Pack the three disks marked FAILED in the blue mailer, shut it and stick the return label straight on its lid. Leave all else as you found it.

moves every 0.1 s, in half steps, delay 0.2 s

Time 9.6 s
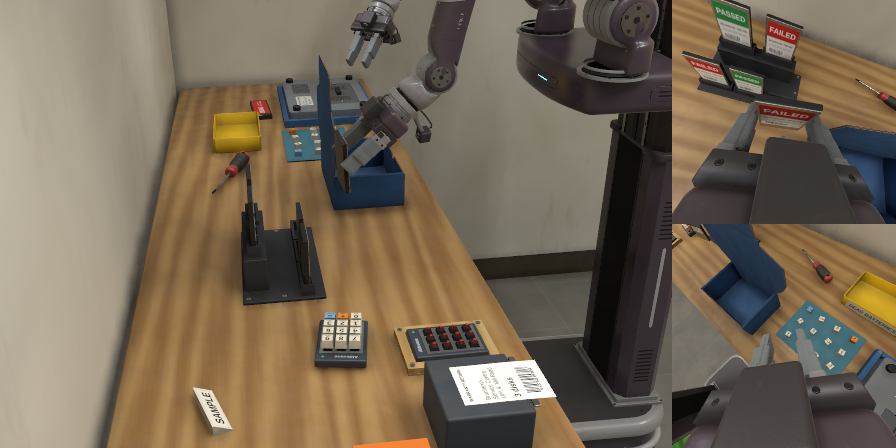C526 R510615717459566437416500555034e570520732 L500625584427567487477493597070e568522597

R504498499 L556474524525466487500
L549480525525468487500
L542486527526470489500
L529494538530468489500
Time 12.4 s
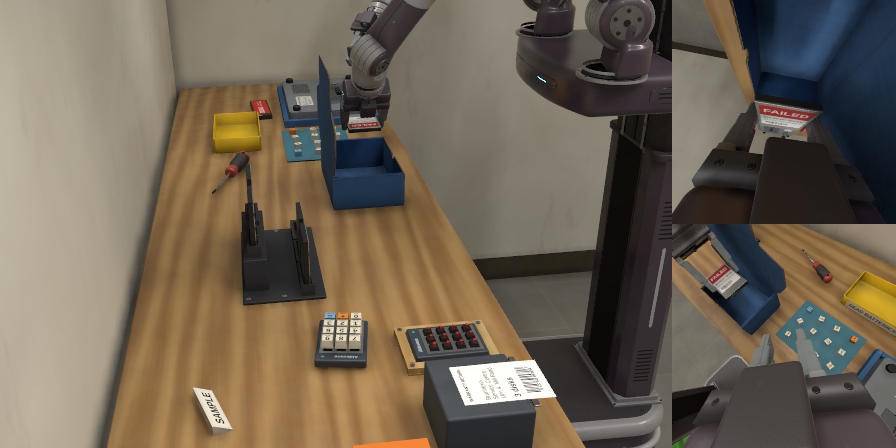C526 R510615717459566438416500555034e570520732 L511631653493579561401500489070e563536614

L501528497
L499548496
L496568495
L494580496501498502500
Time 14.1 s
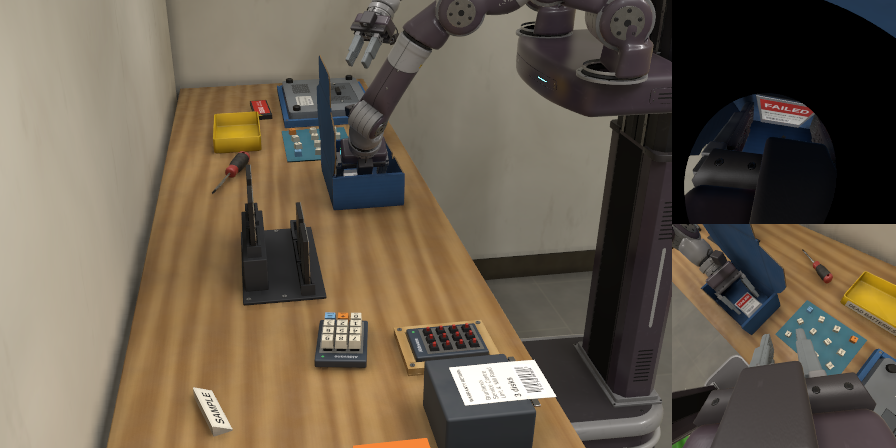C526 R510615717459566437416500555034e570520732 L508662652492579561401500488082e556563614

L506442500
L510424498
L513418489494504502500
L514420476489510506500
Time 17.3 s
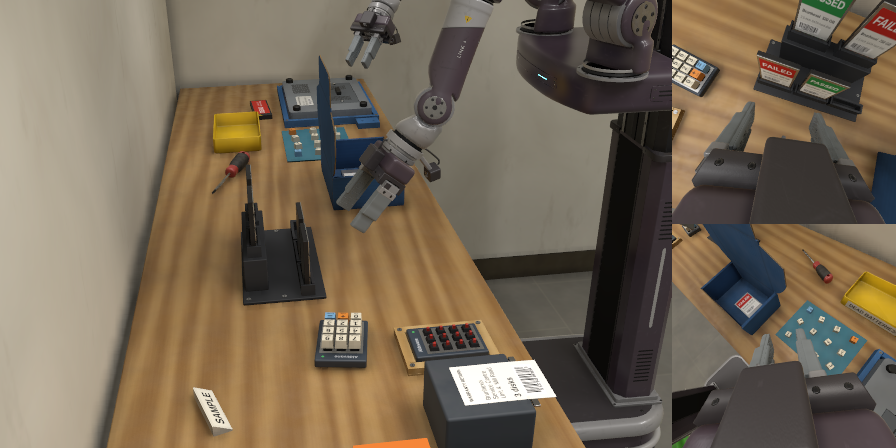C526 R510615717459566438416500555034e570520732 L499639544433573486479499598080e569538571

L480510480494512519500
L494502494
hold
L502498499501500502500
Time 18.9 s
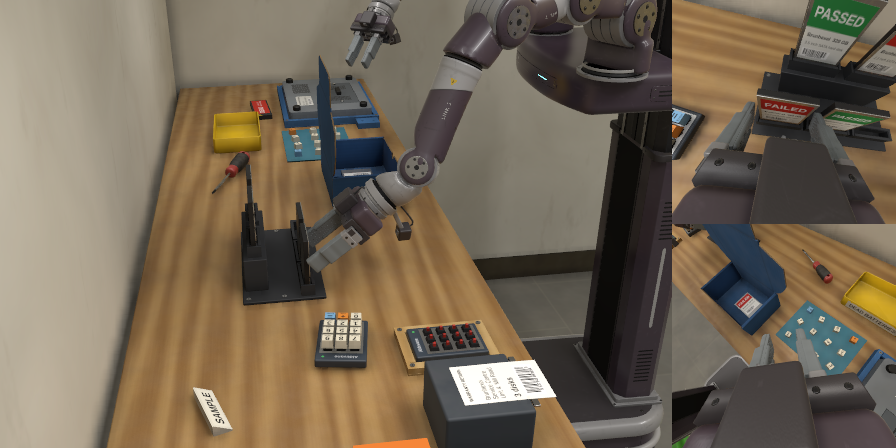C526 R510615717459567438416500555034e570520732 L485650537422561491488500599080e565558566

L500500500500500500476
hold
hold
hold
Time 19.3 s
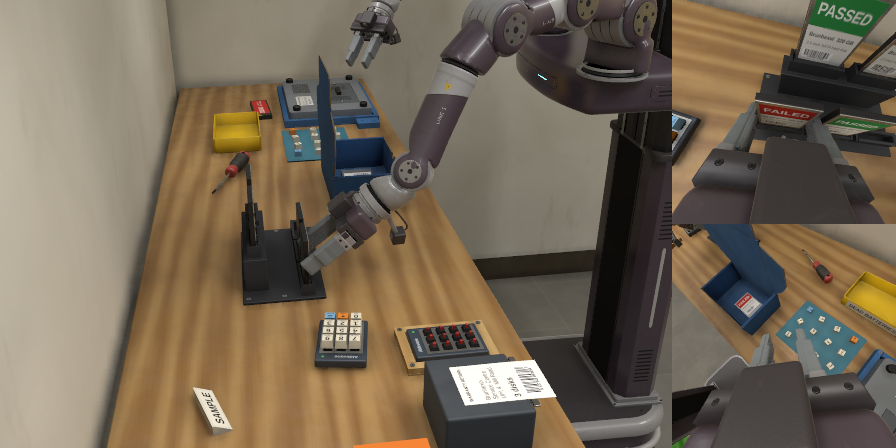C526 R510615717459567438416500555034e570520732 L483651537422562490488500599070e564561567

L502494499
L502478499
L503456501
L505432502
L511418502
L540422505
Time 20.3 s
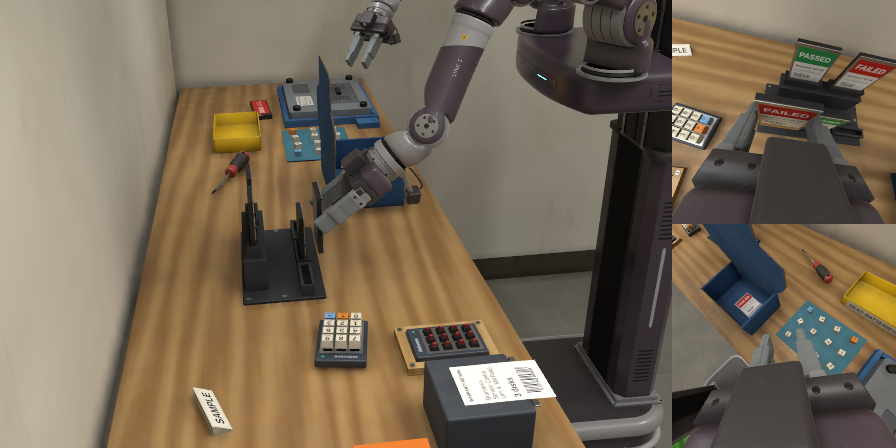C526 R510615717459567438416500555034e570520732 L493630539422562490487500599070e572535569

L535488560506490475500
L527492573506486470500
L528490581507482468500
L526488578509482471500
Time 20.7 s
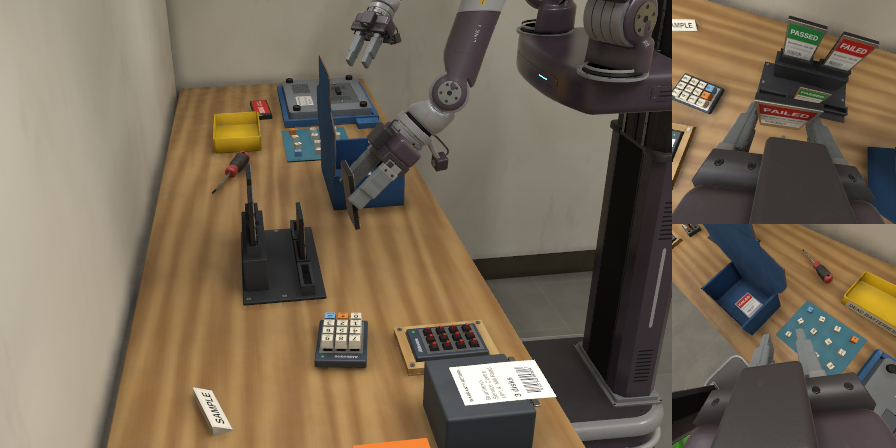C526 R510615717459567438416500555034e570520732 L503626548432572487481499598070e574526575

L525488568507484478500
L524490572510480481500
L526490582515474482500
L524490578516474486500e517492547
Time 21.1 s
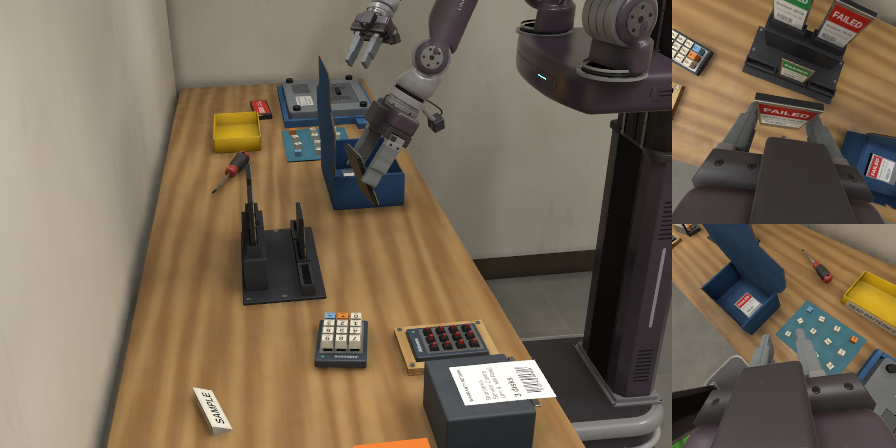C526 R510615717459567438416500555034e570520732 L509624566451586483466499594070e576518591

L522490571517474489500e509490535
L521492575522470490500e503488533
L519492582526466489500
L516494579526468490500
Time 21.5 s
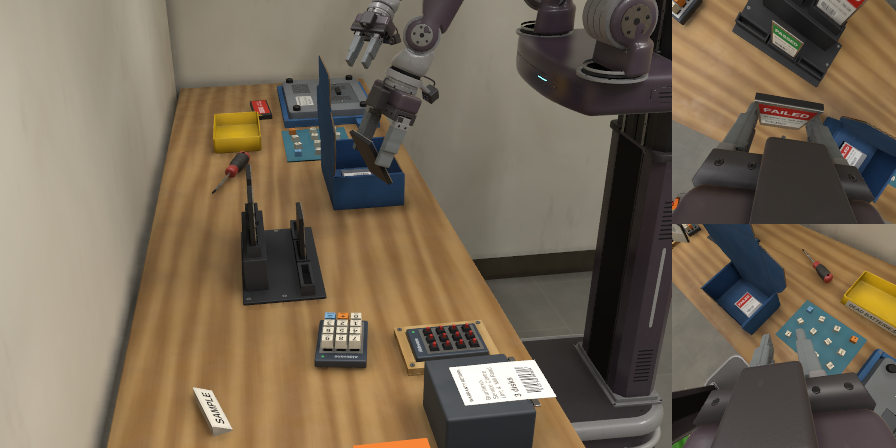C526 R510615717459567438416500555034e571521732 L513622582463592486447492584070e579516601

L513498572526472490500
L508502576527470488500
L503506584531466486500
L500510577529468487500
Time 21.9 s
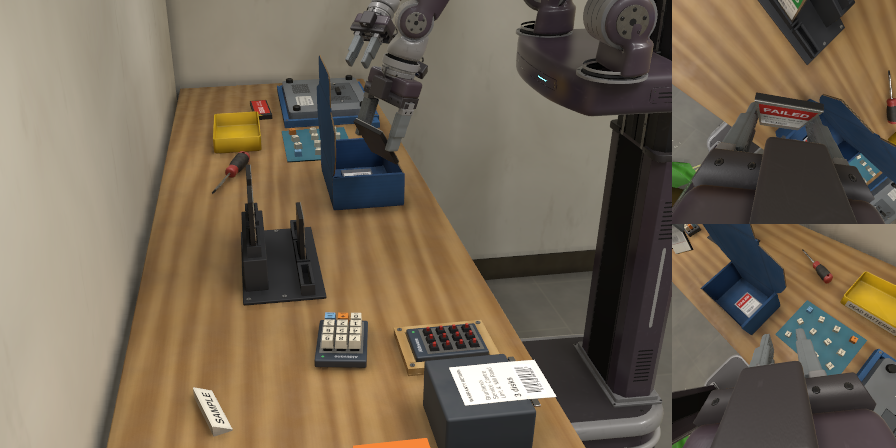C526 R510615717459567438416500555034e570521732 L516621599473596496428482567070e578514606

L495512568527472488500
L492516571531472486500
L491518580535468485500
L493514573533470486500
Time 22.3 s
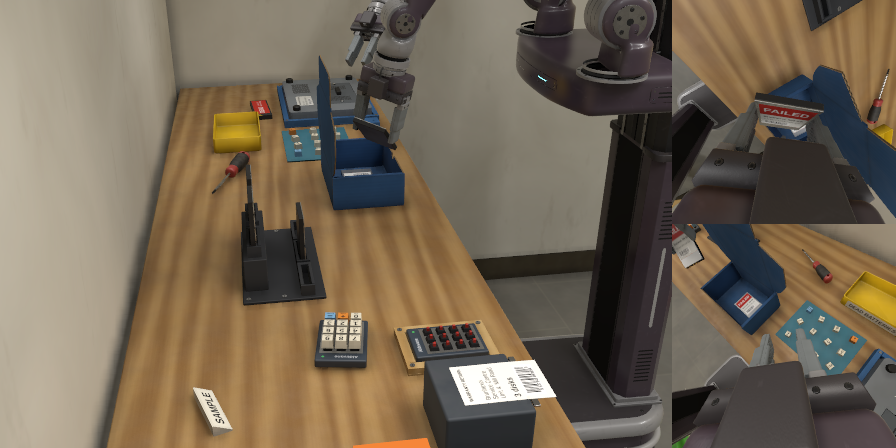C526 R510615717459567438416500555034e570521732 L515624615482598512413479544070e573518610

L494510564529474487500
L493512569532474484500
L490514578538470482500
L488514585542468480500
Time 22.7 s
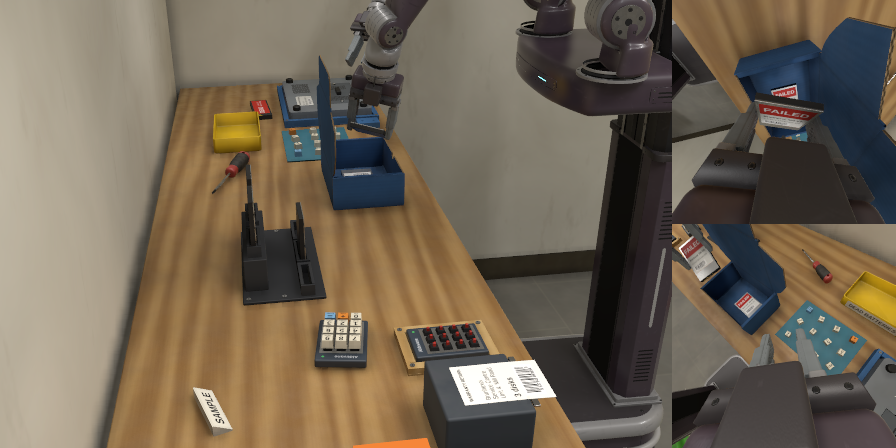C526 R510615717459567438416500555034e571521732 L514627631488594531404482519070e568525612

L490514583541470479500
L492510565534476483500
L495506544524484489500
L500502523513492495500
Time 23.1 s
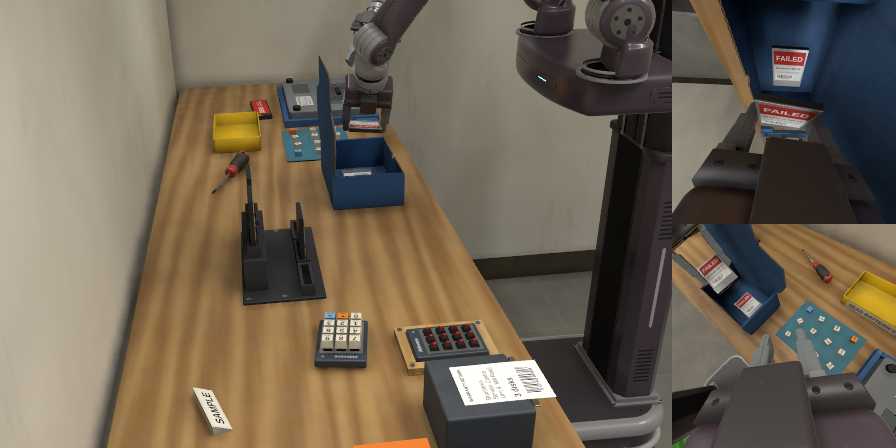C526 R510615717459567438416500555034e571521732 L511631649493584554400496494070e563534614

hold
L502498499502498499500
hold
hold
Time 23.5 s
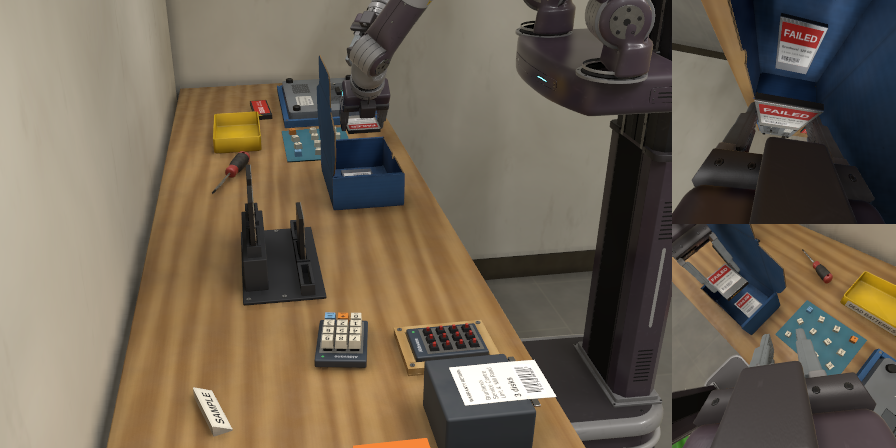C526 R510615717459566438416500555034e571521732 L510631653493579561401500488070e562535615

L501514497
L501532496
L498552494
L498566494501500502500
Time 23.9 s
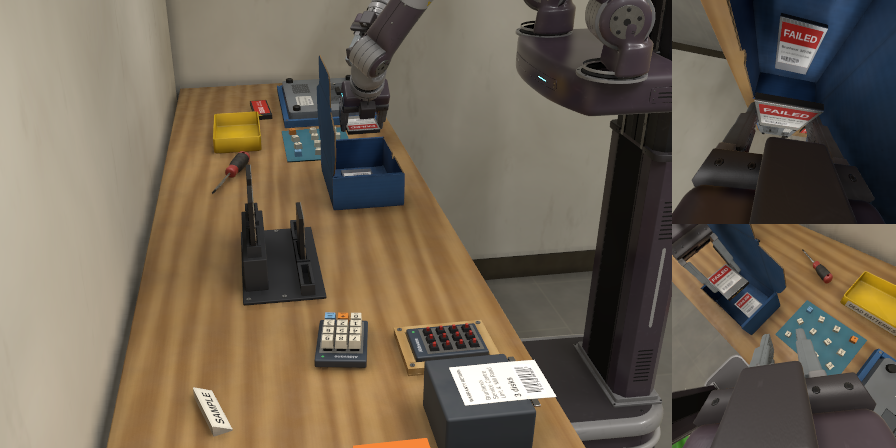C526 R510615717459566438416500555034e571521732 L510633653493579561401500488070e561537615

L498572494
L498570494501500502500
L499560496
L499548498
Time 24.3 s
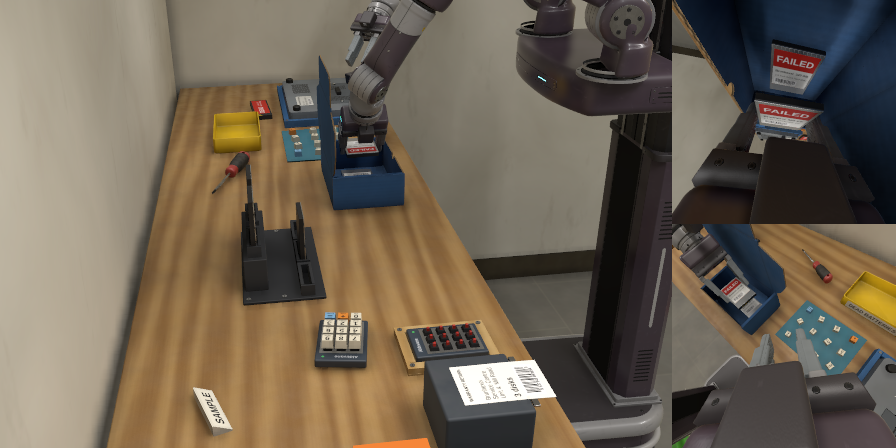C526 R510615717459567438416500555034e571521732 L509646652493579561401500488070e558548614

L501536497
L504524499
L504512499
L502502499500500500513
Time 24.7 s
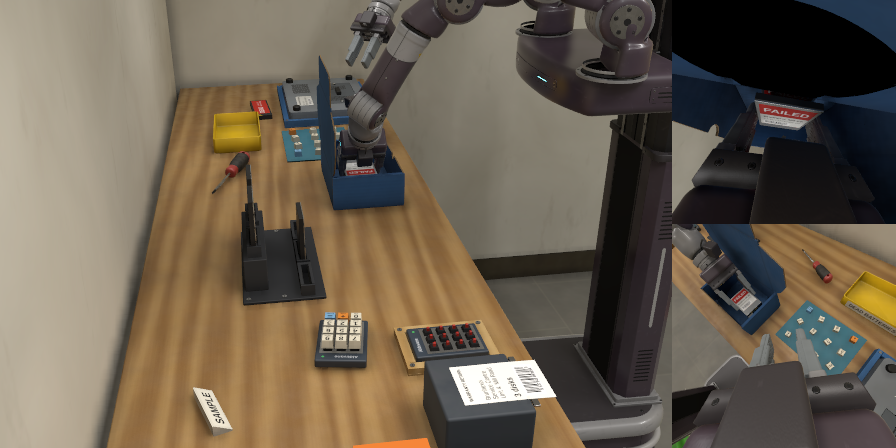C526 R510615717459567438416500555034e571521732 L508658652493579561401500488070e555558614

hold
hold
hold
L502494499
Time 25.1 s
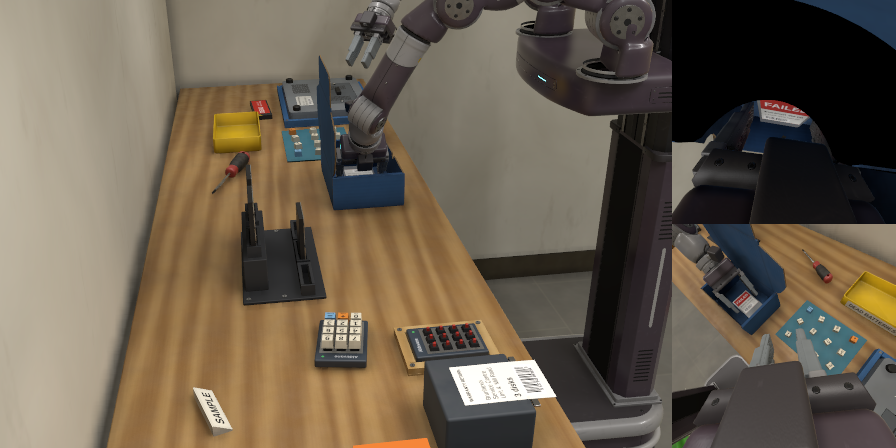C526 R510615717459566438416500555034e571521732 L509660652493579561401500488083e555560614

L504478499
L506458498
L508434497
L511420496498500501500
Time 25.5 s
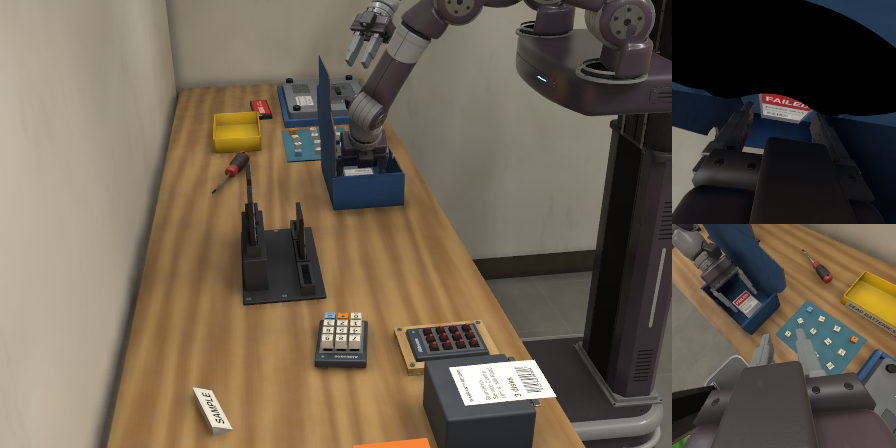C526 R510615717459566437416500555034e571521732 L509655652493579561401500488083e556556614

L516424479491502505500
L518434462484506510500
L517456447479506512500
L517476436473506514500
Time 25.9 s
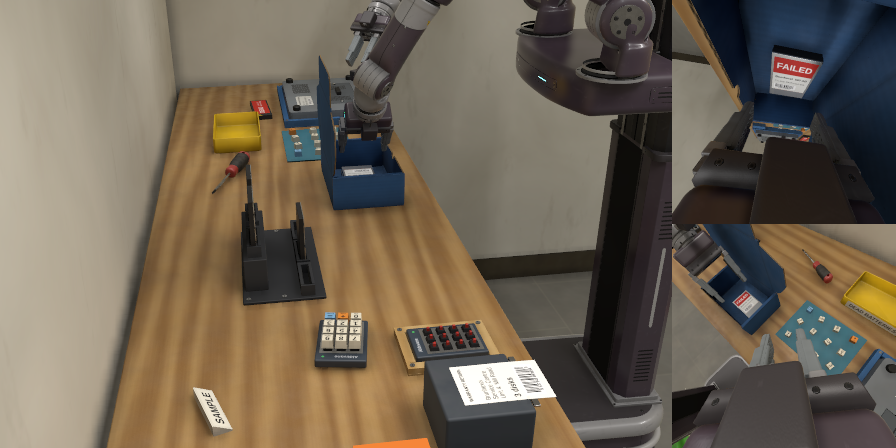C526 R510615717459566437416500555034e571521732 L511641649490581558401496489083e560543614

L521482418464510517500
L525482406459512521500
L523482411463512520500
L520484420466512517500
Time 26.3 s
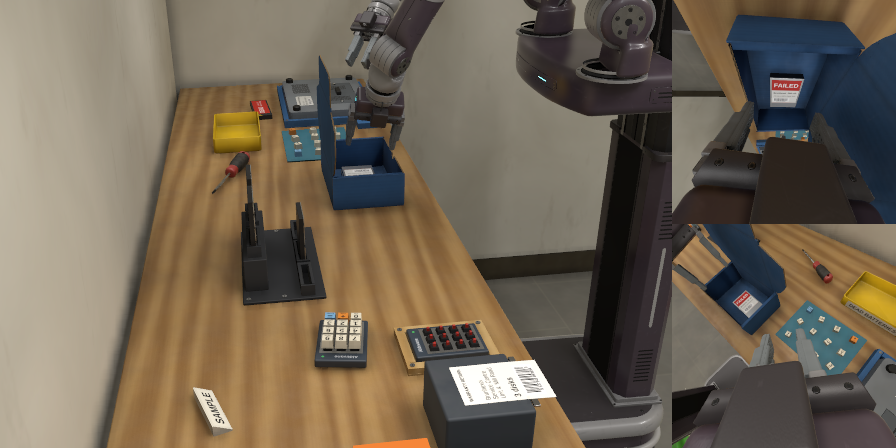C526 R510615717459566437416500555034e570521732 L515635631480591536402479499083e569527610

L520484420466512517500
L519482417464514517497
L517482417465516515500
L514482421467518514500
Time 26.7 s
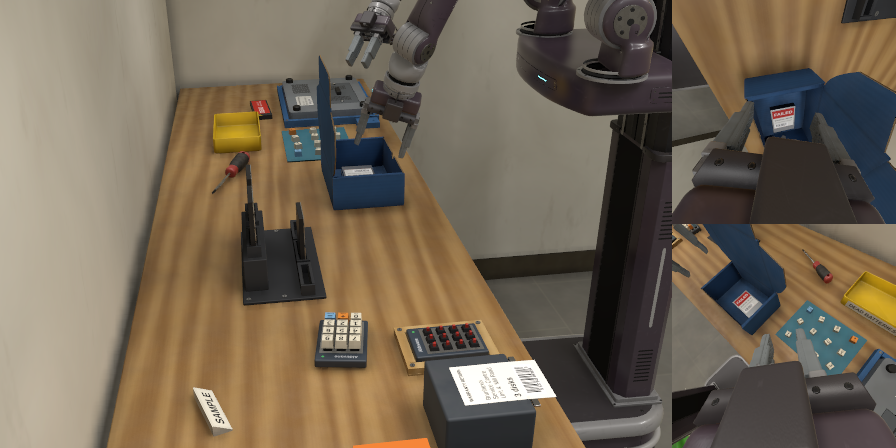C526 R510615717459566437416500555034e570521732 L519631614470594514406468515080e576520607

L505482421467518514500
L494484426467522514500
L475486432467526514500
L457488439469530515500
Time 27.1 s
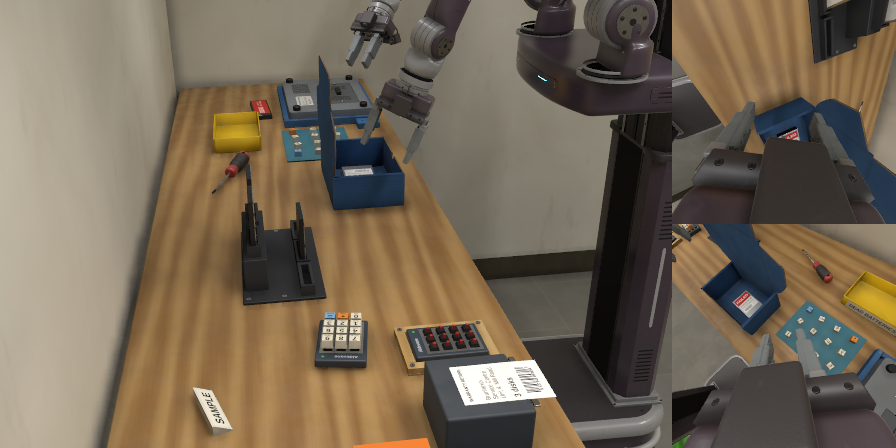C526 R510615717459566437416500555034e570521732 L520628599462592499413464533080e579516605

L446492452473530514500
L443492459475528513500
L432490459472532517500
L420488457470536517500
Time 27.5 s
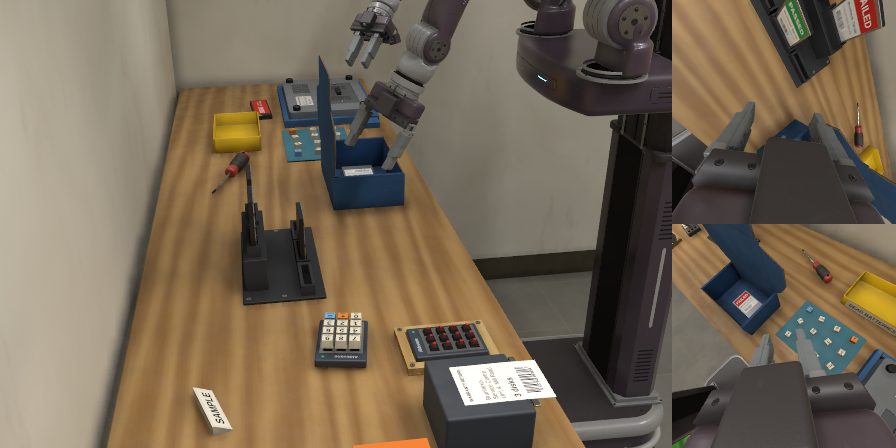C526 R510615717459567438416500555034e570521732 L510625588451587489426466559080e577517601

L428490460474534516500
L437492468476528515500e477528483
L433498467474532516500e469536479
L421502465468538516500e465550474
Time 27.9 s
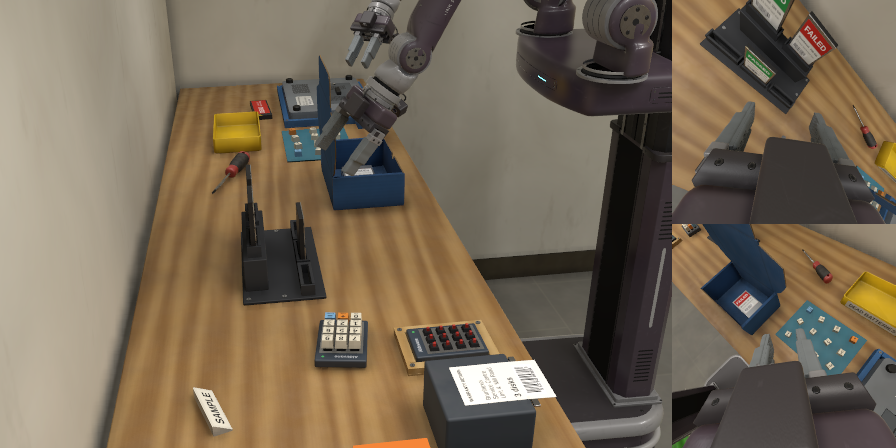C526 R510615717459567438416500555034e570521732 L494624580439578486447473581080e572524598

L418510468466540517500e465560474
L422512473468538518500e465562474
L439512480475530513500
L458508485482522509500
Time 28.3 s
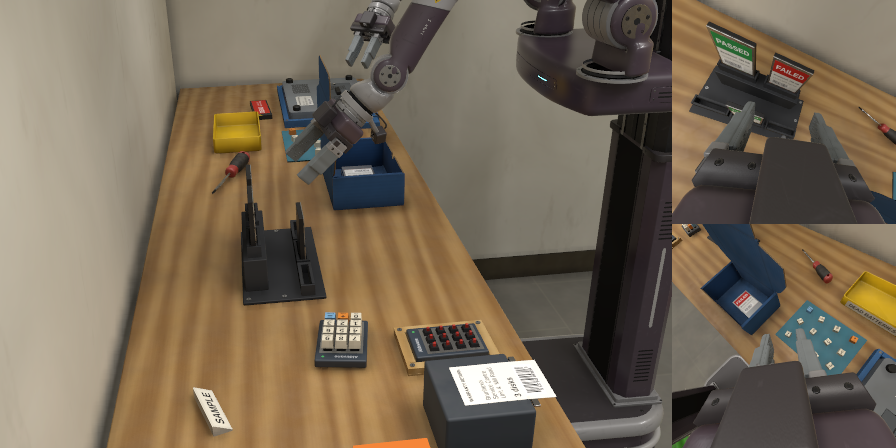C526 R510615717459567438416500555034e570521732 L477625573427567488475490596080e565533593

L480502492489512506500
hold
L502498499
hold
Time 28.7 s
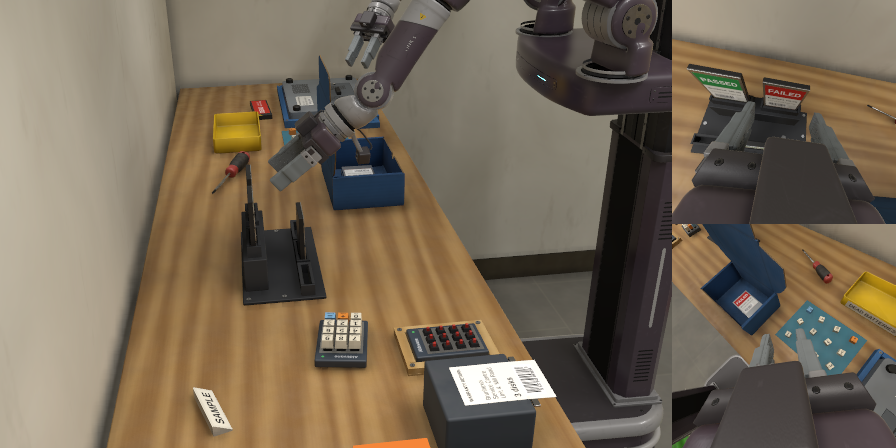C526 R510615717459567438416500555034e570520732 L469627570422562491488500599080e561542590

L499500498
L489506498
L480514497
L473522495501500502500
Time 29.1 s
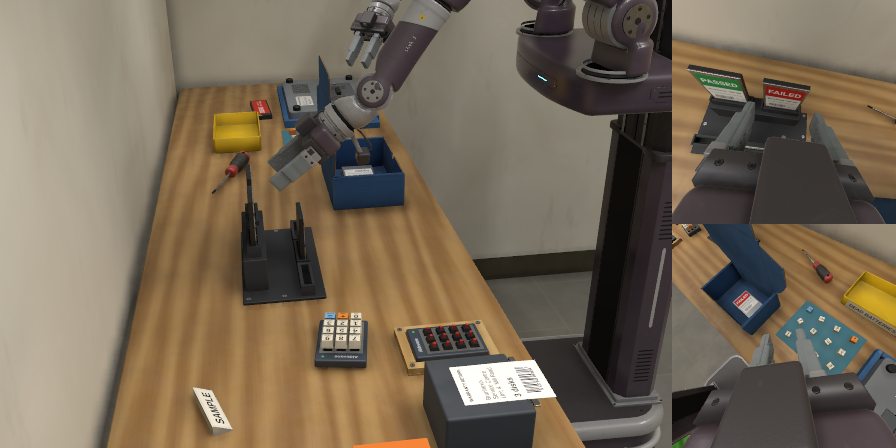C526 R510615717459567438416500555034e570520732 L468627570422562491488500599080e560543590

L468524495499500503500
L473522495
L477516496
L480514497
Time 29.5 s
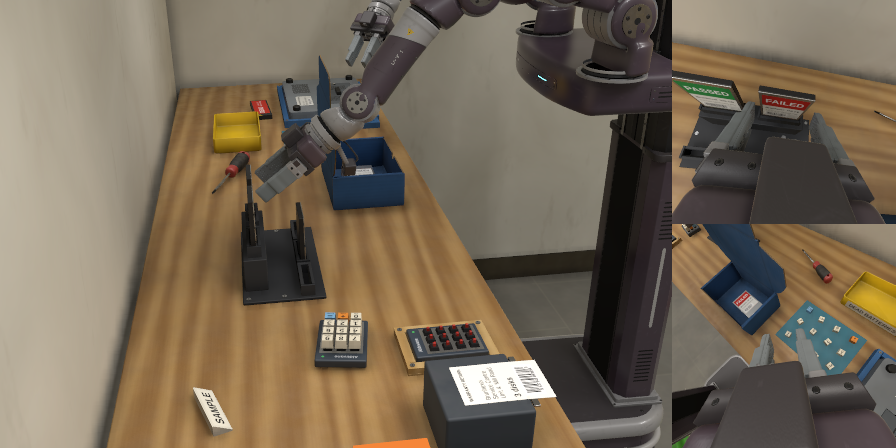C526 R510615717459567438416500555034e570520732 L461633569422561491488500599080e556552589

L486512497
L493506498
L499500498501500502476
hold
